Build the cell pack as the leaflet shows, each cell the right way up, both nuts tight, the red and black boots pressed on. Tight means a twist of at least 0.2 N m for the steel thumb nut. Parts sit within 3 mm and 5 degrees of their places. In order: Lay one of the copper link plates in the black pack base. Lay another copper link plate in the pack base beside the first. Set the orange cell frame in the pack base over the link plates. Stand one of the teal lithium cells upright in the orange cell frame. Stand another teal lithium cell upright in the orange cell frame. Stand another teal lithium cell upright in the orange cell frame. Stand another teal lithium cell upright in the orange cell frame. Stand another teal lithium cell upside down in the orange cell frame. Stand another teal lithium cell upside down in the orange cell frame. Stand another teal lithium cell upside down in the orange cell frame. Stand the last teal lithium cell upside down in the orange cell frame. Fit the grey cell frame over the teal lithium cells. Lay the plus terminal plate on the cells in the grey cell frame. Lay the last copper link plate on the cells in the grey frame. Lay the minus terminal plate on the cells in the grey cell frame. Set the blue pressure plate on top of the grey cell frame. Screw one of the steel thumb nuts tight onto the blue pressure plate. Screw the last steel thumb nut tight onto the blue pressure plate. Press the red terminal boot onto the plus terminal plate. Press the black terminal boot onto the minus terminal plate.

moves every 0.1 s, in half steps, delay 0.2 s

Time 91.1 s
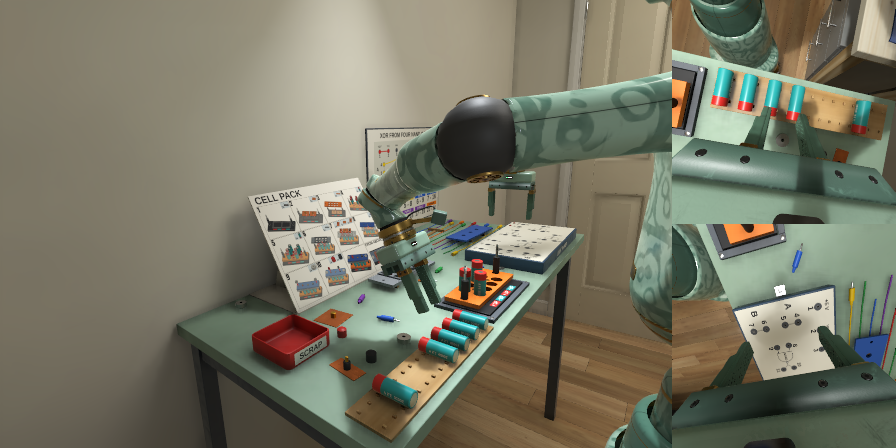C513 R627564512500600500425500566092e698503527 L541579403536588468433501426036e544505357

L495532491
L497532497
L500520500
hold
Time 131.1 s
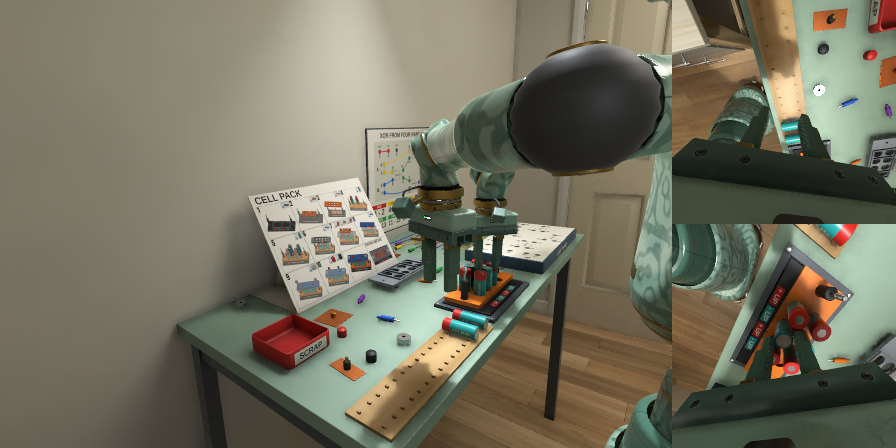C513 R588579453499600500400499494030e637511504 L542563391500600500460500592042e549499321

R481492453511472507500 L442498415
R479494447511468509500 L442500415
R478494446512468508500 L443500417
R478494443512466508500 L449498423500500503500
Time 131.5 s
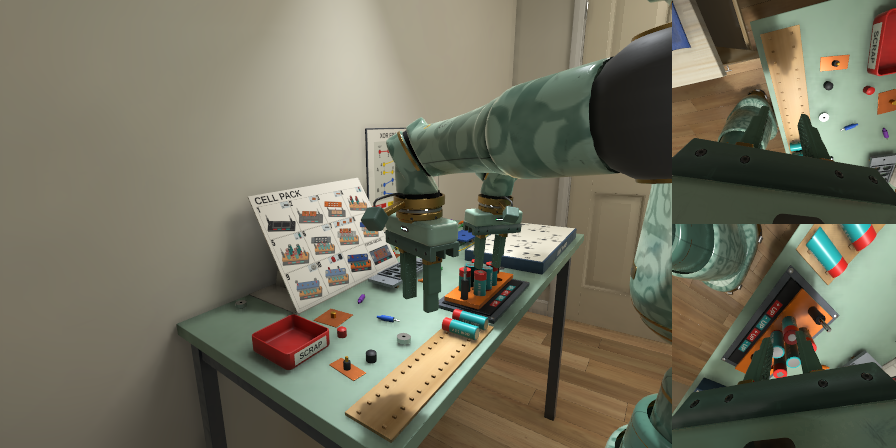C513 R584576444495600506403496477033e631507499 L529563373501600500460500592042e555500308

R478492443514466507503 L456498435
R478492443515466508500 L469500453
R478492443515468508500 L481500471
R478494443515468506500 L493498488
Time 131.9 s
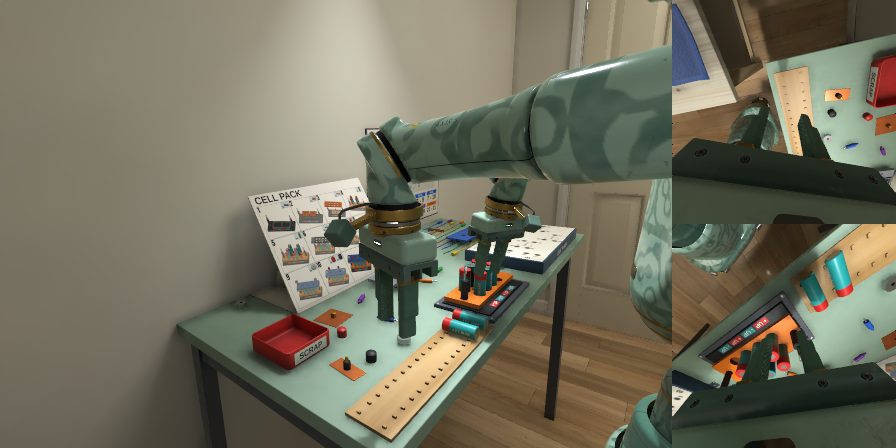C513 R579575432487598514412495453036e623504487 L519563358500600500460500592042e561499301

R481496446515468506500 L497498497
R483504452512472505500
R486516462509478505503
R491538474508486504500
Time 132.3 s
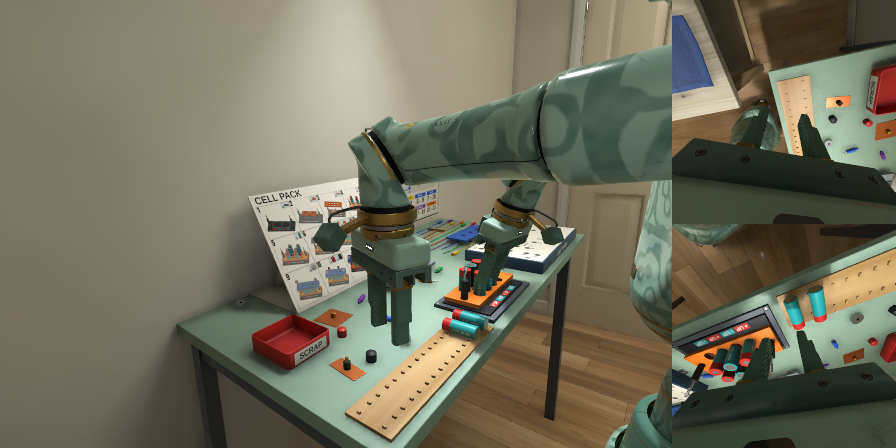C513 R575574420479596520426498433036e617500473 L517563356500600500460500592042e561499300

R494552484504490502500
R498550494501496502500
R500536500
hold
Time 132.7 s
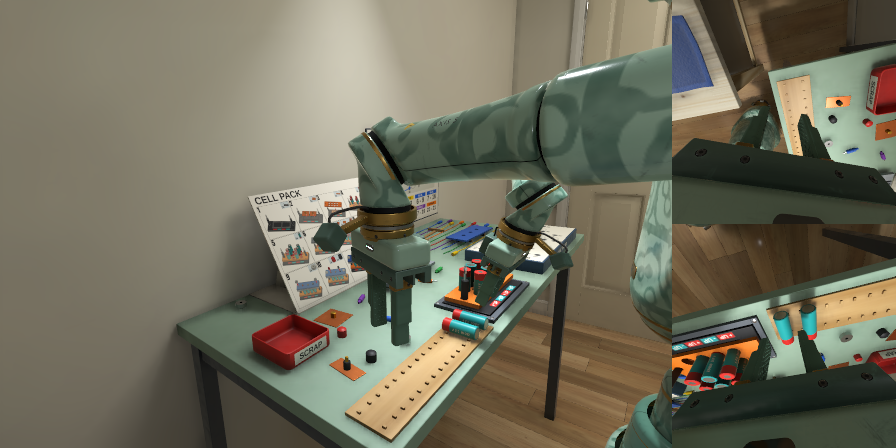C513 R572583415475594523433500426039e615504465 L517563356500600500460500592042e561499300

R502504499
hold
hold
hold
R500514503500498500496
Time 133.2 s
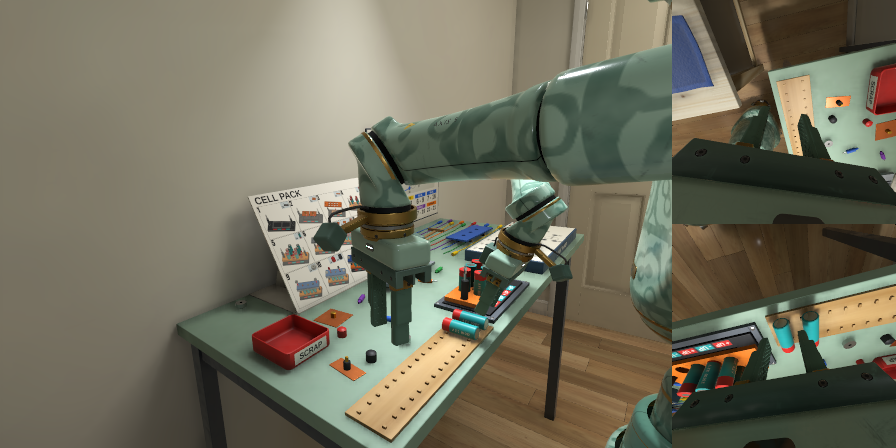C513 R572586415474594523433500426039e615507464 L517563356500600500460500592042e561499300

R500528503499498498495
R501532504
R501530502500500500500
R501526502
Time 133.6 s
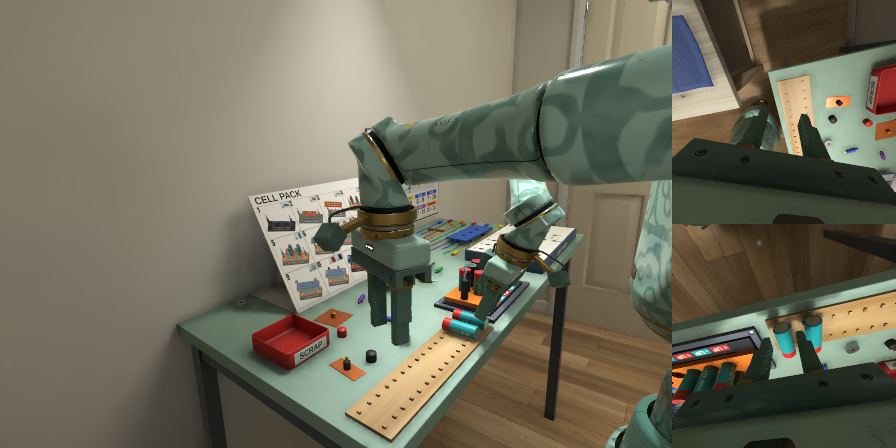C513 R572590416475594522433500425034e615509464 L517563356500600500460500592042e561499300

R502522499
R500512500
hold
hold
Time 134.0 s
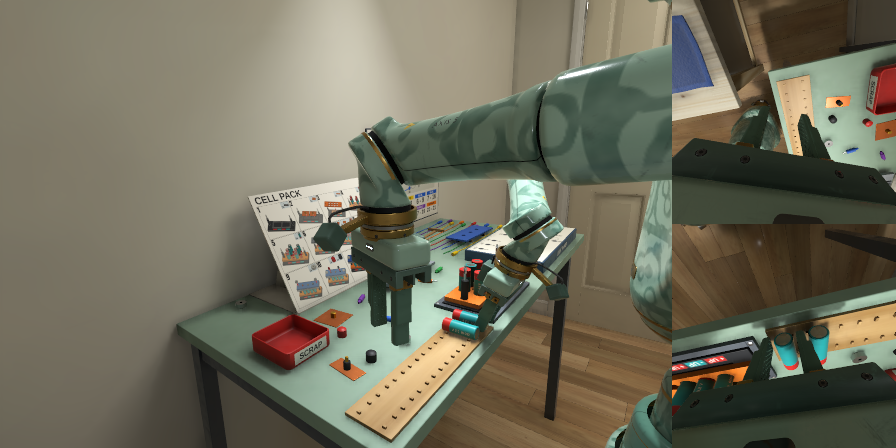C513 R572596416475594522433500426034e616513463 L517563356500600500460500592042e561499300

R502498499500500500466
hold
hold
hold
hold
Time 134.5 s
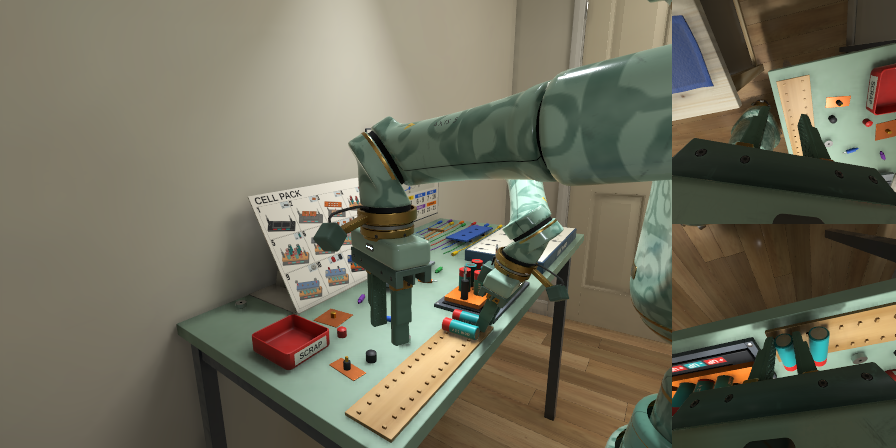C513 R572596416475594522433500425025e616514463 L517563356500600500460500592042e561499300

hold
R501476502
R501450502
R500424500
R501410502
R502410506494502500500
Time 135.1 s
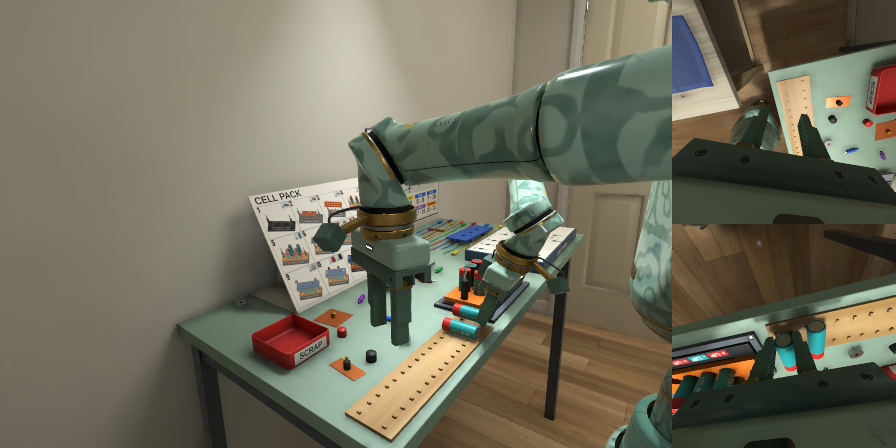C513 R572591416475594522433500425025e615510464 L517563356500600500460500592042e561499300

R506422513489504499500
R509442524480508498500
R513458531473510499500
R512468537469512497500
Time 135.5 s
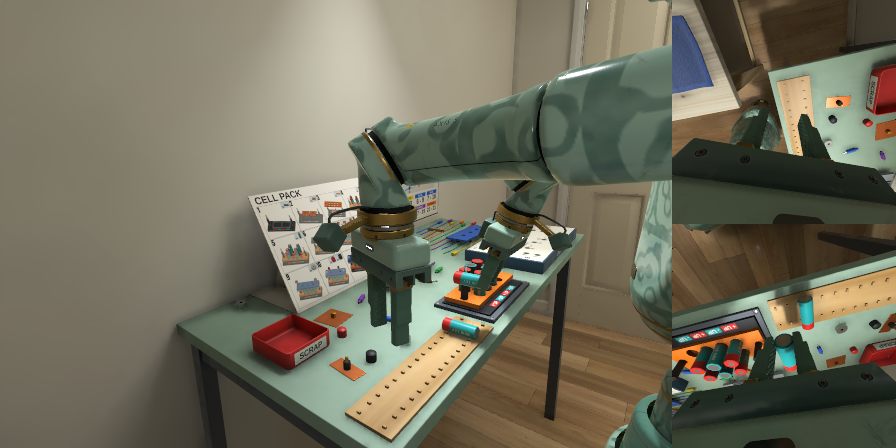C513 R573575417475595520433498426025e616499470 L517563356500600500460500592042e561499300

R515470540466512494500
R515472540465514496500
R515474540465514496500
R516482541467512491500
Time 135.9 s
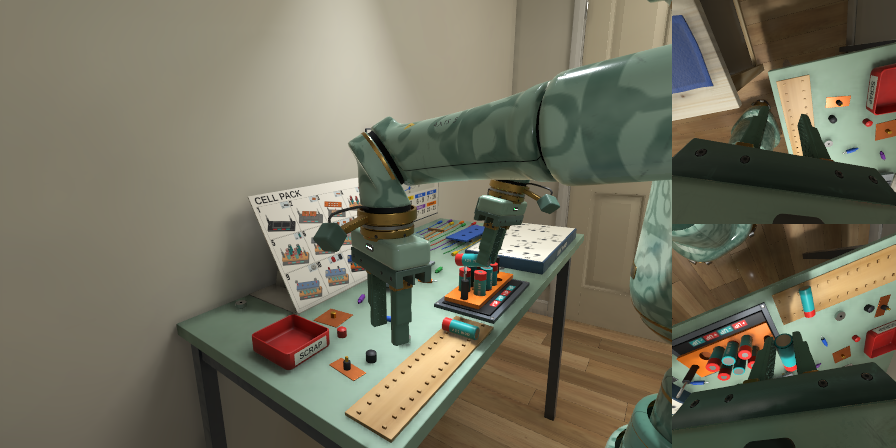C513 R576565425478598499426483435025e623500488 L517563356500600500460500592042e561499300

R516488541465512490500
R515492540465512490500
R515494540467512489500
R515496540467512489500
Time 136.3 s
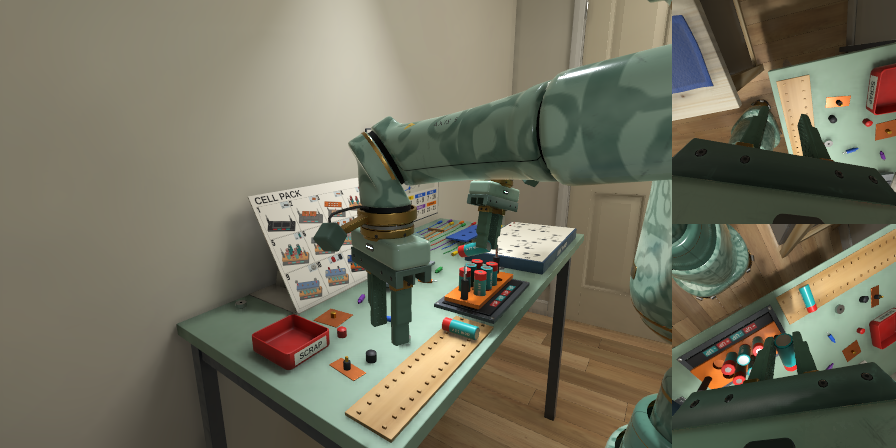C513 R579561433481595476419471448025e635507503 L517563356500600500460500592042e561499300

R516498541467512489500
R516500541467512486500
R516498541467512483500
R516498541467510483500
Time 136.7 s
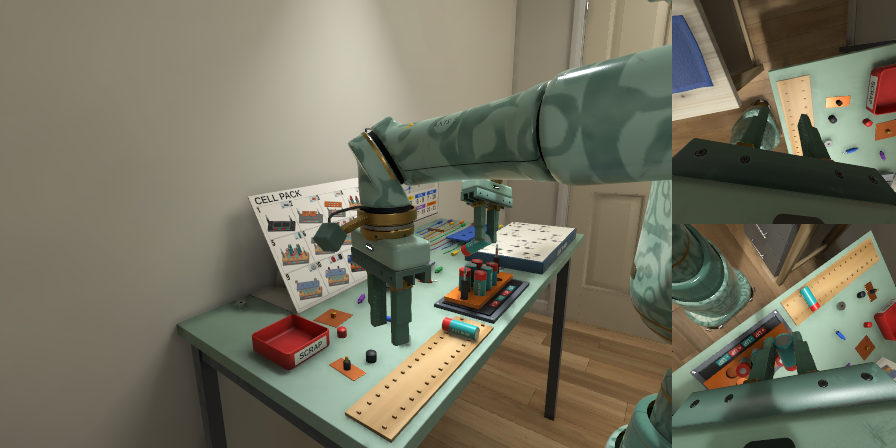C513 R582560442486588454413467464025e647515511 L517563356500600500460500592042e561499300

R516498541469508484500
R516498541469508482500
R516498541469508482500
R518498540470506480500
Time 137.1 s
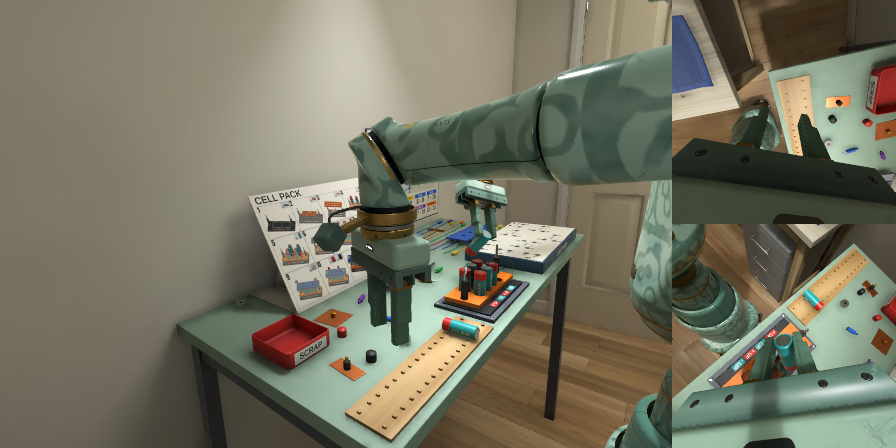C513 R586560451491576435407471478025e657520515 L517563356500600500460500592042e561499300

R518498543469506479500
R516496541469506479500
R516496541471504478500
R516498541474502478500
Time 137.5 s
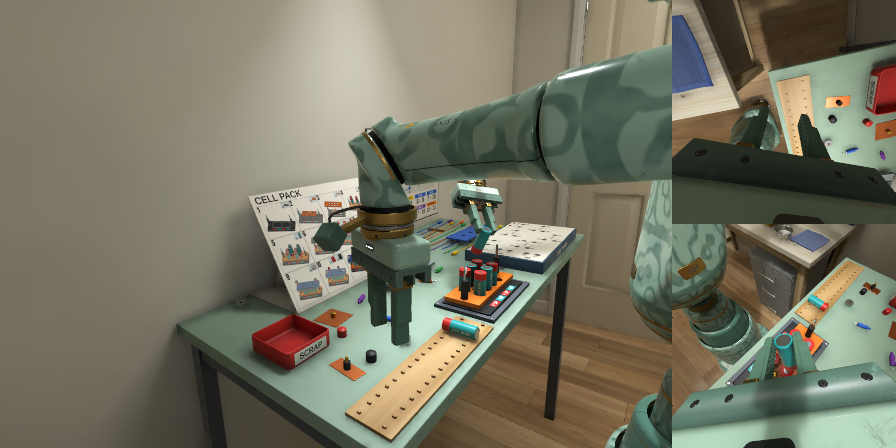C513 R589559460497560420402481489025e662524516 L517563356500600500460500592042e561499300

R514502538475502479500
R512514529479502484500
R510532521483500489500
R506554510491500492500
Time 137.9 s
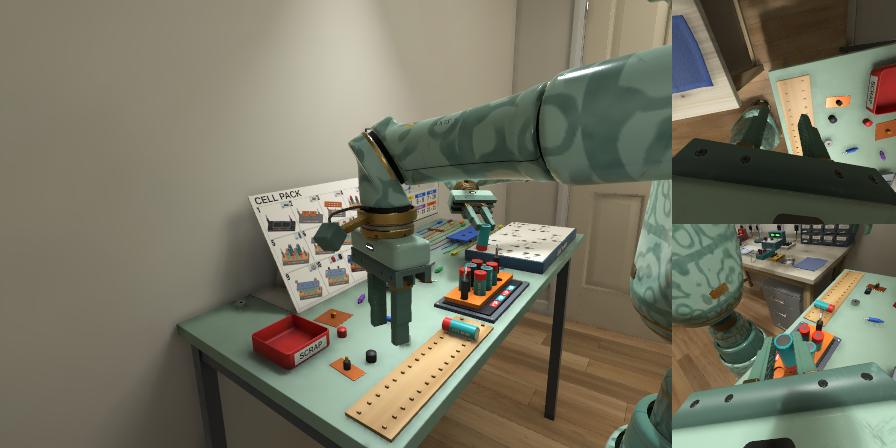C513 R592559468502544410400493494025e662525516 L517563356500600500460500592042e561499300

R502566506
R501558502
R502542499
R502522499
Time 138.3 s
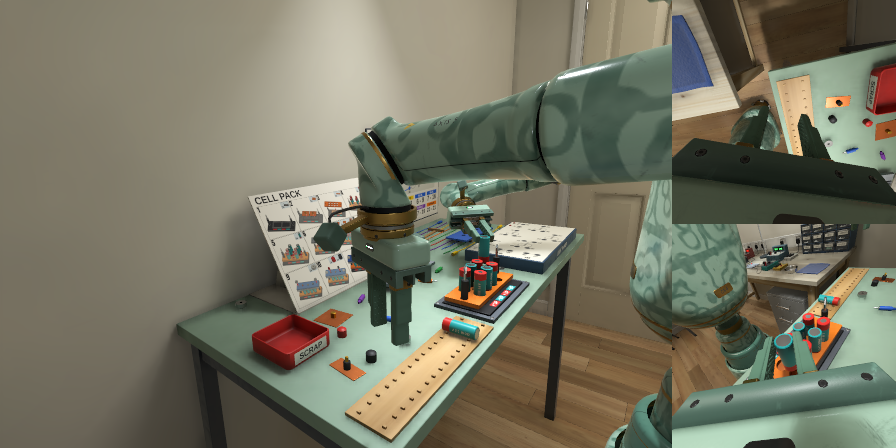C513 R593570472505533406400500495025e659530512 L517563356500600500460500592042e561499300

hold
hold
hold
hold
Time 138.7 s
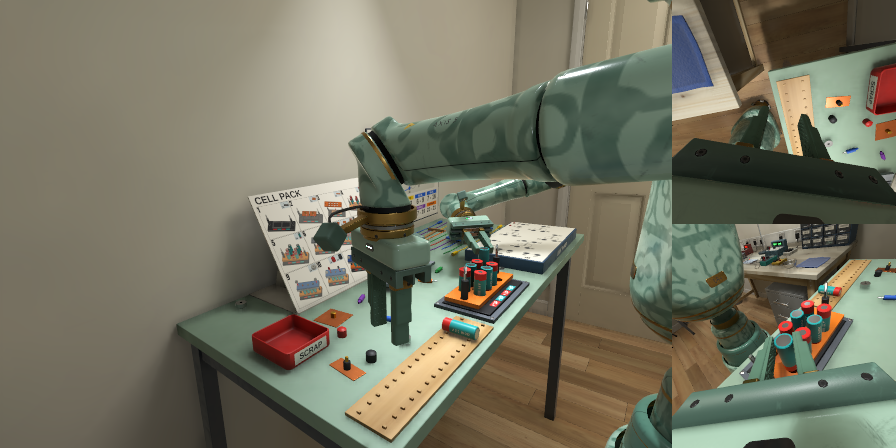C513 R594575472505534406400500495025e658532511 L517563356500600500460500592042e561499300

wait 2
R500500500
R499504498
R497506497
R497506497
R499504498
R500502500
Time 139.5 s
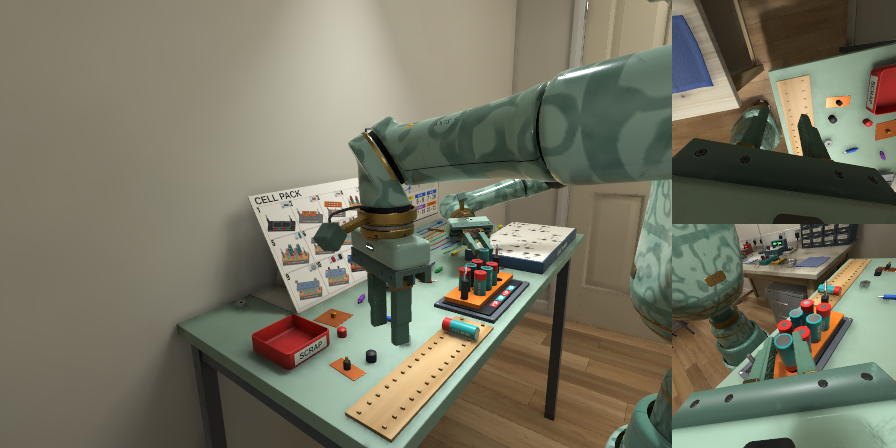C513 R593576471505534406400500495025e657532510 L517563356500600500460500592042e561499300

R500502500
R500504500
R502504499
R502504499
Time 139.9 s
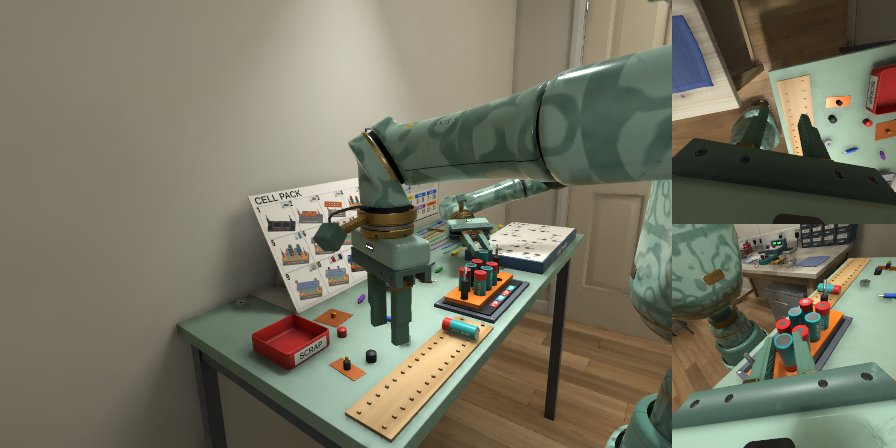C513 R593577471505534406400500495025e657532510 L517563356500600500460500592042e561499300

R500504500
R500506500
R500510500
R502510499
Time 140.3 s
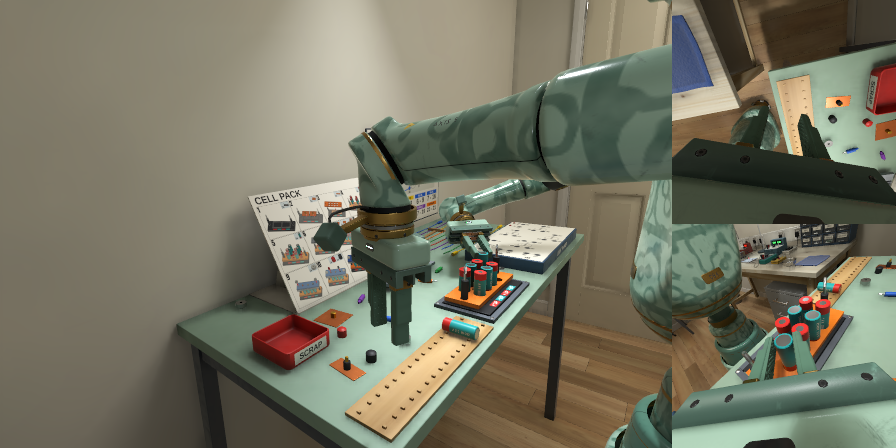C513 R593578471505534406400500495025e656533509 L517563356500600500460500592042e561499300

R502508499
R501506502
R501504502
hold
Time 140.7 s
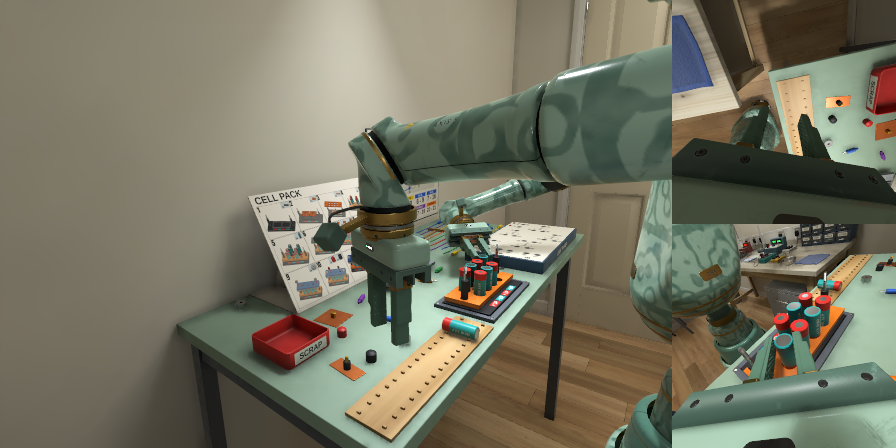C513 R593580471505534406400500495025e656534508 L517563356500600500460500592042e561499300

hold
R502502499500500500510
R502502499500500500505
hold
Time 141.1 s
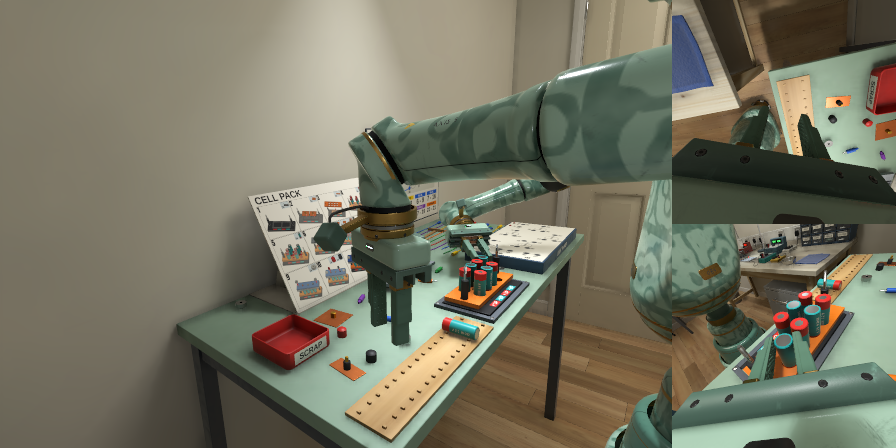C513 R593581471505534406400500495028e655534508 L517563356500600500460500592042e561499300

R500498500
R500486500 L505500506500504500500
R500466500 L514504520500510500500
R499456498503502503500 L524508535500520500500
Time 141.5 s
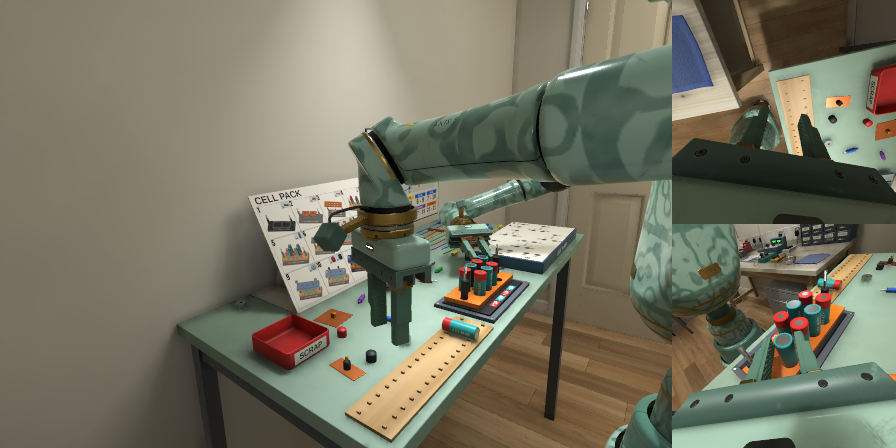C513 R593581471505534406400500495030e655534508 L517563356500600500460500592042e561499300

R496462495508506506500 L533514548500528500500
R494470492513510510503 L540516557500532500500
R489474491518514516500 L544518562500534500500
R488474489522518520503 L544516565500536500500
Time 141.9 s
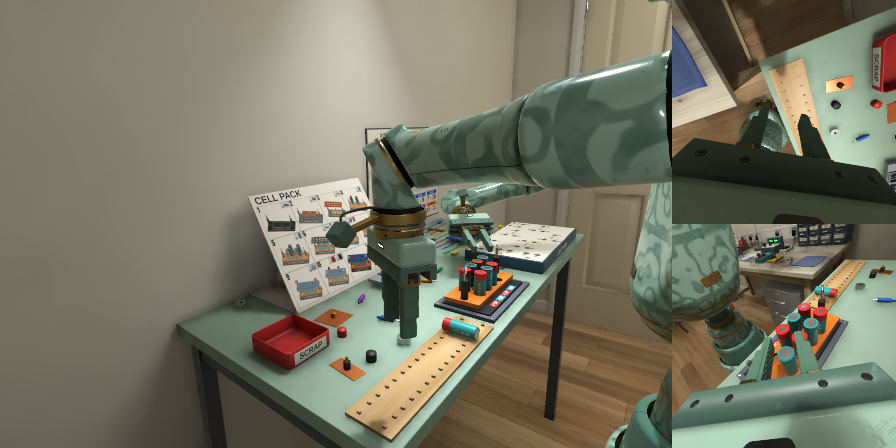C513 R592573471501538407400497498030e659531512 L522566364500600500476500597042e559500302

R485472489524520522500 L543516563500536500500e474502540
R484470490525520521500 L543518563502536499500e475504542
R484470490525520521500 L543518563502536499500
R485470489526520522504 L543518563500536500497
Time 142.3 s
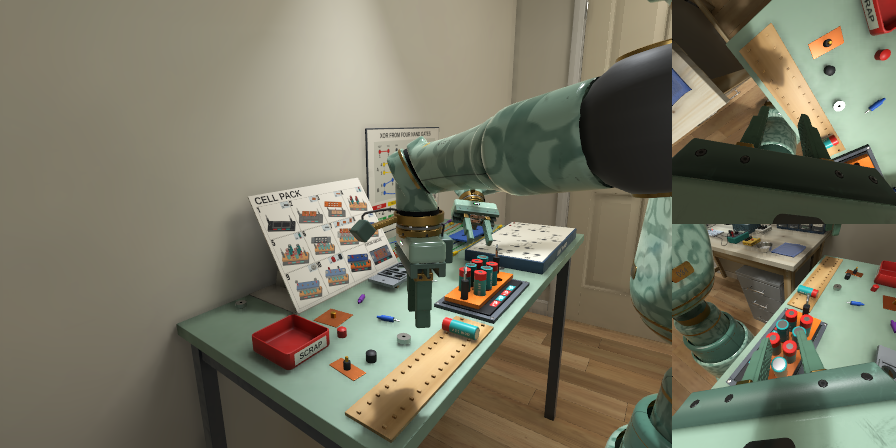C513 R589568468483552416402483509035e669530517 L532570378500600499502501600042e555502309

R485470489528520521500 L543516563500536500500
R484468490530520520500 L544516565500536500500
R485468492528520518500 L543518563502536499500
R487470490528518518504 L543518563503536500500
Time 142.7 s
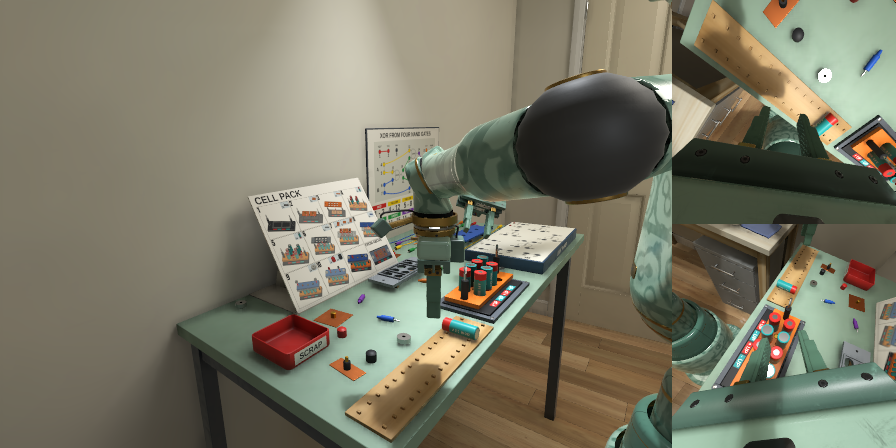C513 R586562466466562430407468517039e676526520 L540573390500600499525501597039e550504320

R487468490528518518500 L543518563501536502500
R487468490528518518500 L540516560500534500500
R488470492527518517500 L536514556500530500500
R489474493522514513503 L532518544502524499500
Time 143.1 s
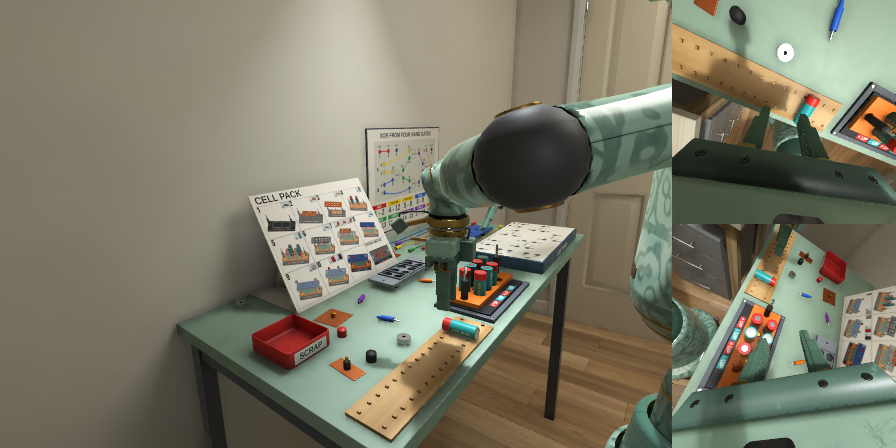C513 R583555464446570453416450520043e677521522 L550578405500600499553501585039e546508333

R492480496516510510500 L523524530502518499500
R496488498511506507500 L513530518501512502500
L506534508
L501526502
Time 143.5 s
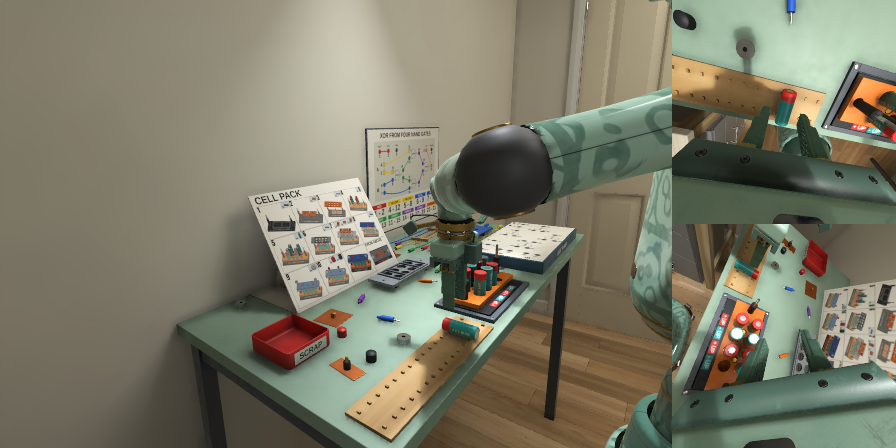C513 R580550463437571469423439520046e675519522 L556582414500600500566500575039e545512343

L500512500
hold
hold
hold
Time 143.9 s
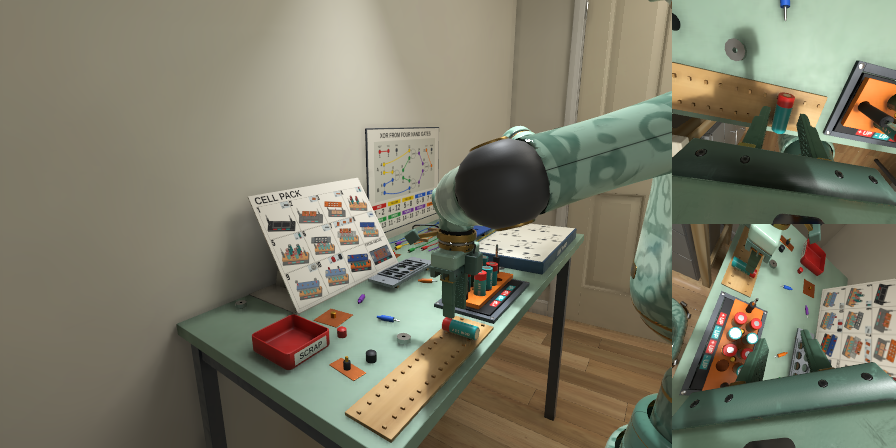C513 R580550463436571470423439519046e674518522 L556587414499600500567501574039e546515345

hold
L502514499500498497496
R500498500 L502530499499498496500
L502534499
L500530500
L500526500
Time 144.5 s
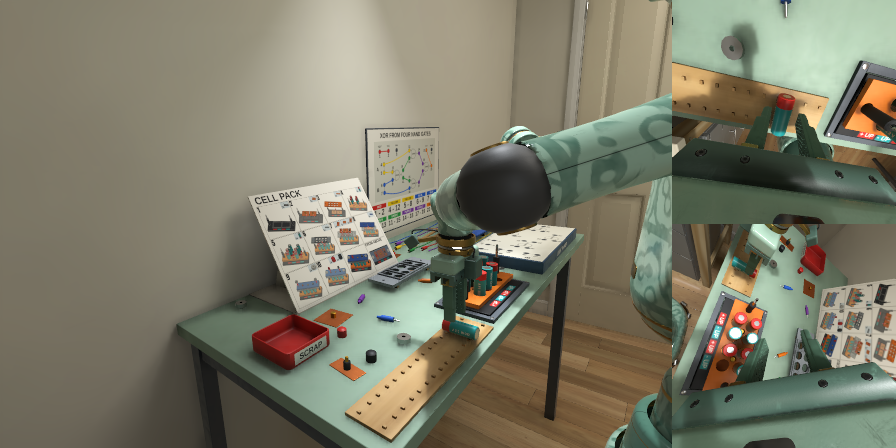C513 R580550463436571470423439519046e674518522 L556590414501600500566500575035e546517345

L502522499
L502512499
hold
hold
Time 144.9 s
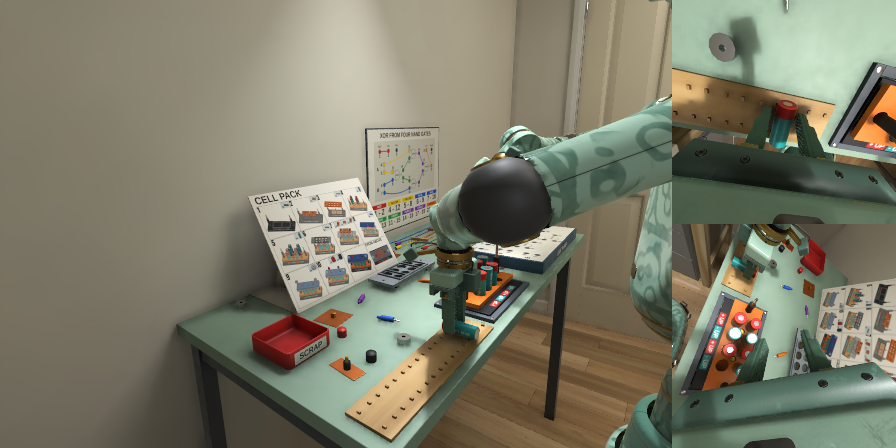C513 R580550463436571470423439519046e674518522 L556596414501600499567500575035e547520346

L500498500500500500465
hold
hold
hold
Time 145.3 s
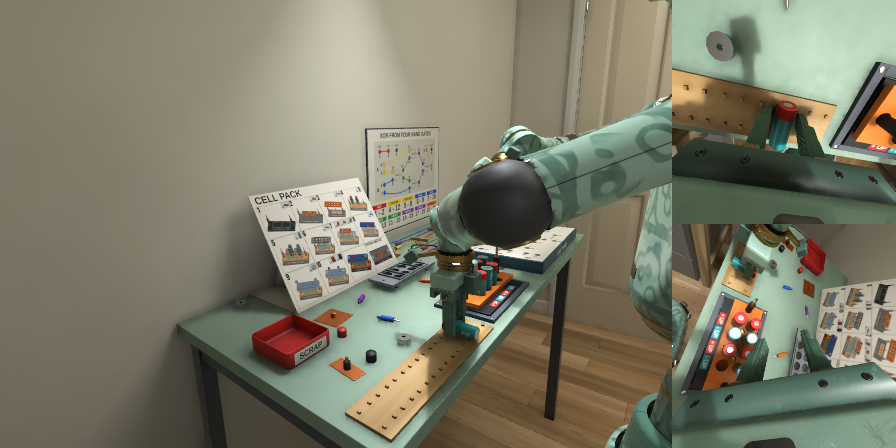C513 R580550463436571470423439519046e674518522 L556596414501600499566500575025e547521346

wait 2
L502476499
L501456502500498500500
L504448507500494497500
L504452515502490493500
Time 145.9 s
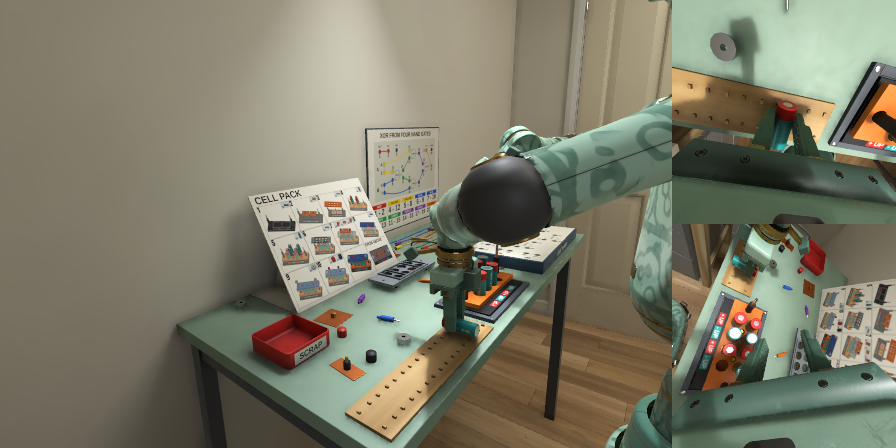C513 R580550463436571470423439519046e674518522 L556593414501600499566500575025e547520345

L508452525504482489500
L511452532504474483500
L512454539505470481500
L515460542506470479500
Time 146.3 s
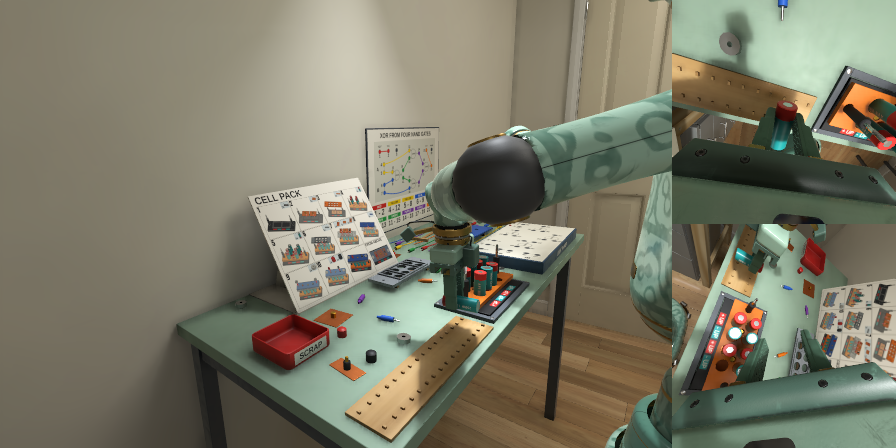C513 R580550463436571470423439519046e674518522 L557583418507600502558494581025e545515346

L515464542506470479500
L513466541503470479500
L512466542502468477500
L513468544501468476500
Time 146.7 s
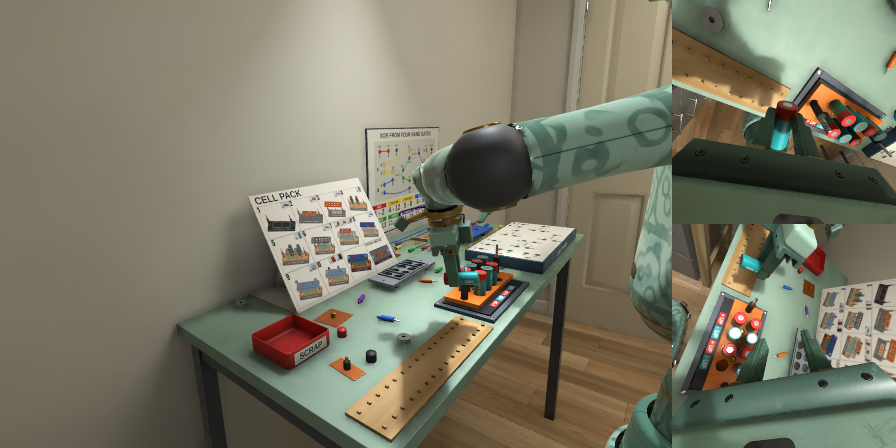C513 R580550463436571470423439519046e674518522 L560576426520598508540485591025e545512350

L515470542501470476500
L513472541499470477500
L512476542498472476500
L512478542498472476500
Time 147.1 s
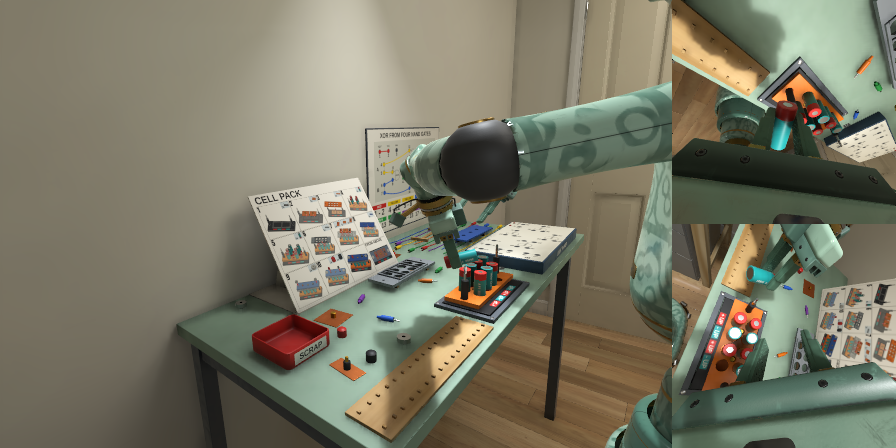C513 R580550463436571470423439519046e674518522 L563569436535592515512480597025e545510356

L513482544495472475500
L515482542495472475500
L513482541494472474500
L512482539494474474500
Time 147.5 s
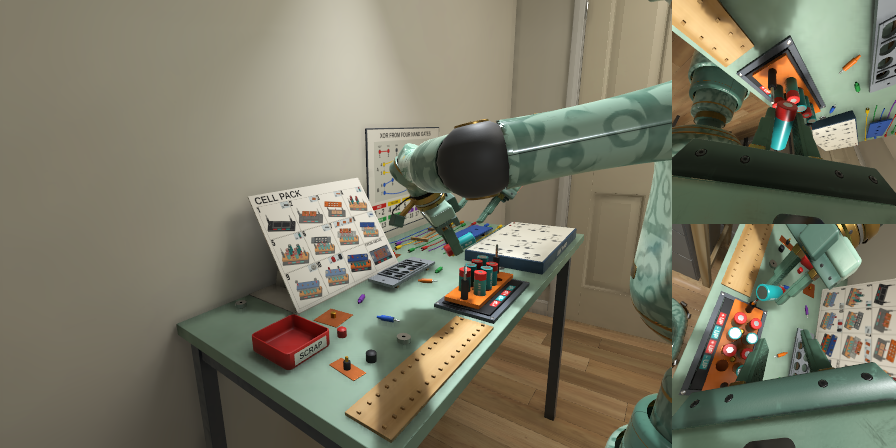C513 R580550463436571470423439519046e674518522 L566564445548585521487483598025e545510362

L512482539494476474500
L512482539492476475500
L510488534494480477500
L506494523495486481500
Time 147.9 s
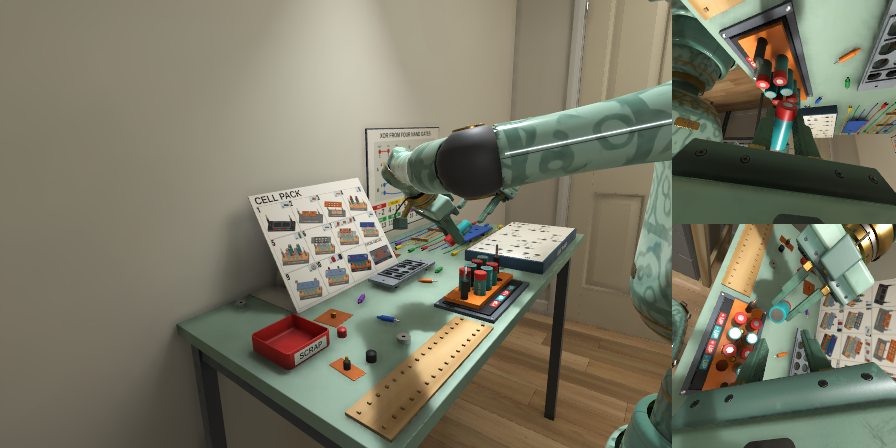C513 R580550463436571470423439519046e674518522 L569561454559576526467493594025e547511368

L505508512497492490500
L504518505
L501516502
L500506500501500502500
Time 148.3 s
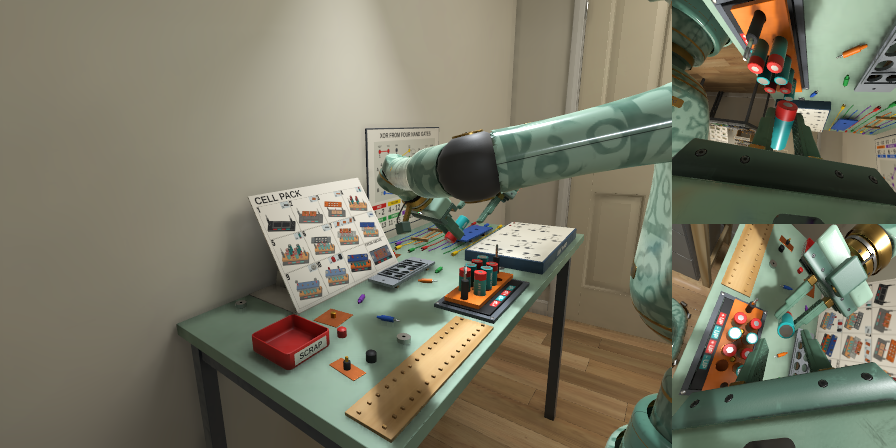C513 R580550463436571470423439519046e674518522 L570561459565571529458501591025e548513372

hold
hold
hold
R492510494500500500496
R483520486498500501492
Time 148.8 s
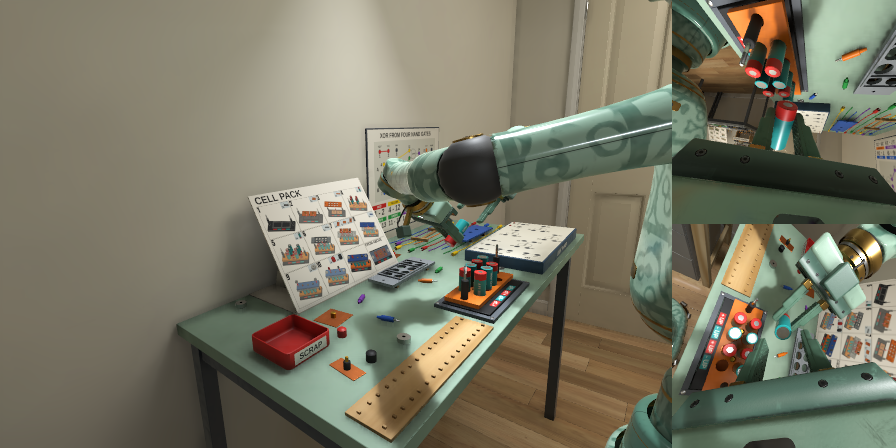C513 R580550463436571470423439519046e674518522 L570563459564571530458500591025e549514372

R479524484
R480522488
R484520490
R487516490
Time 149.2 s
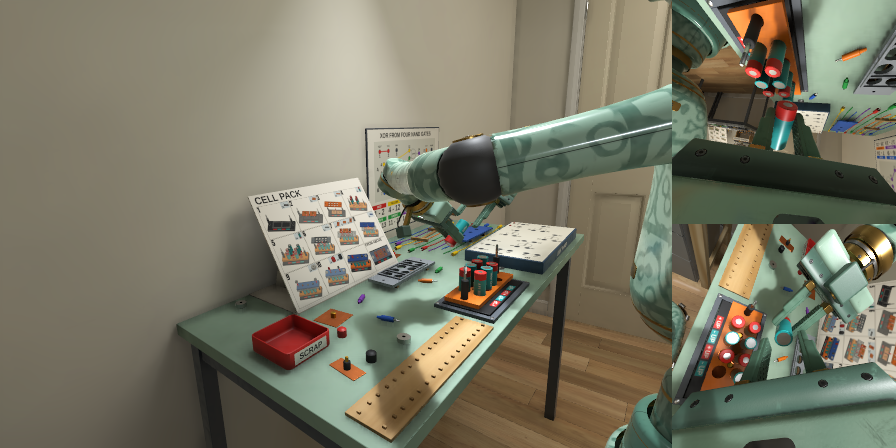C513 R577553461436570469424439520038e671521520 L570563459564571530458500591025e549514372

R493510495
R497502500500500500497
hold
hold
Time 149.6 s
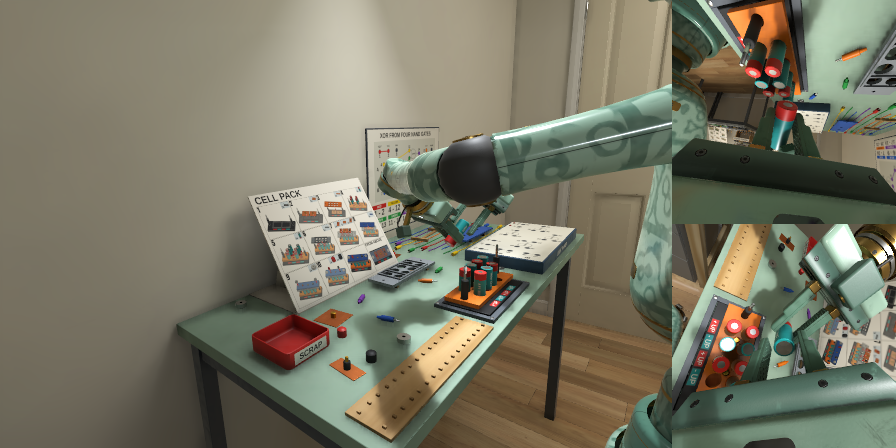C513 R574557460436570469424439520038e668524519 L570563459564571530458500591025e549514372

hold
R502498499501500502465
hold
hold
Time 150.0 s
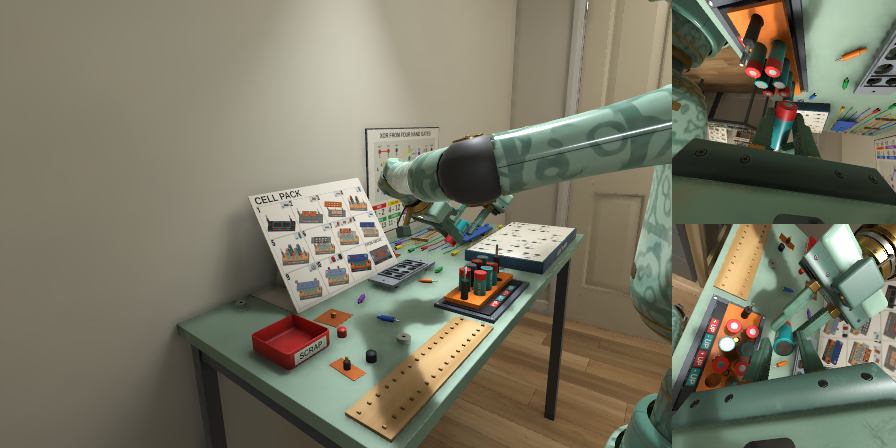C513 R574557460436570469423439520025e668523519 L570563459564571530458500591025e549514372

L502498499499500498500
hold
hold
L500498500500500500517
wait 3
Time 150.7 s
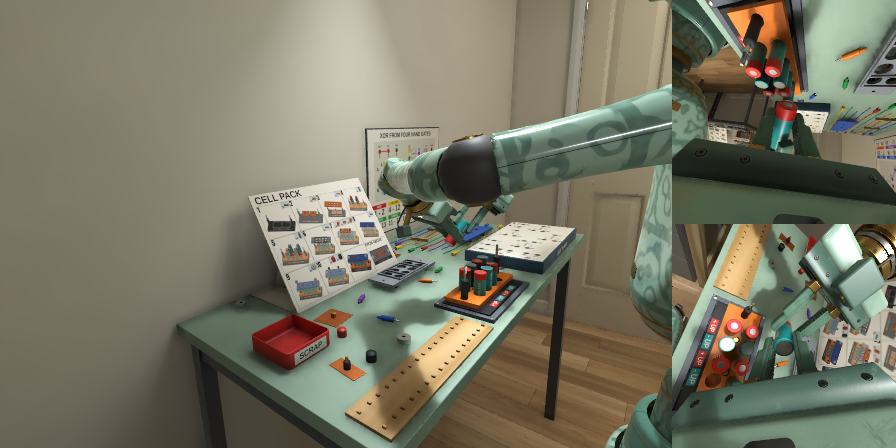C513 R574557460436570469424438520025e668524519 L570563459564571530458500591037e549514372

R504500499502500496500
R511500501505500491500
R522500505510498484500
R532502507515496477500
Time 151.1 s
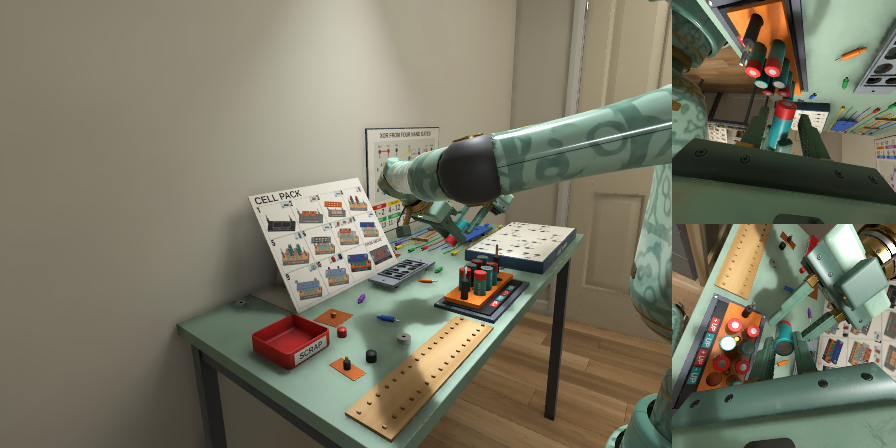C513 R575557460437572470423440519025e668523519 L570563459564571530458500591042e549514372

R536504509518494472500 L493490495
R536504509518494469500 L480474488
R539504509518496469500 L467464476498500501500
R542502509518496469500 L463466466497500505500
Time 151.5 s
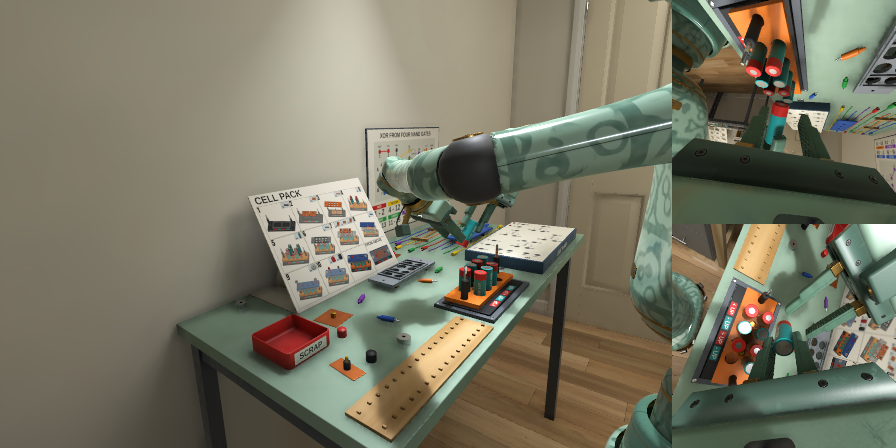C513 R581558461451584477413452510025e665517520 L569561458564571530458500591042e548514372

R542500509518494469500e472452498 L466480447493500514500
R540500511517494467500 L474498428488500523500
R539504509516494469500 L475510411486500530500
R539508509517494470500 L473514403484500534500
